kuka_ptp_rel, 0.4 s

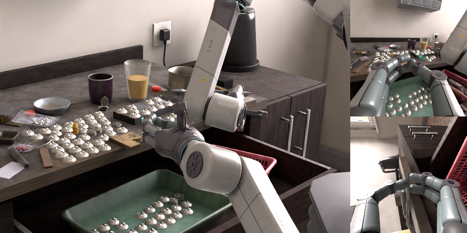R joints -41 127 4 121 -119 104 170, 296 -584 18, -23 -93 -28, 6 27 -96, 1, tips 0 -10 129, 12 8 130, -12 7 130. L joints 32 11 -66 111 -2 -19 112, 497 -233 105, 44 -90 -2, -90 -44 0, 0, tips 0 5 145, 12 -5 146, -12 -4 146. Torso joints 154. Camera 441 863 540, 2 -93 -36, -100 -3 2

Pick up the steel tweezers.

R: PTP_REL {A1 0.68, A2 -0.04, A3 -0.41, A4 0.25, A5 0.01, A6 0.03, A7 -0.20}
R: GRIP(0.0)
R: SET_thumb({thumb_x 0.0, thumb_y -0.9, thumb_z 0.8})
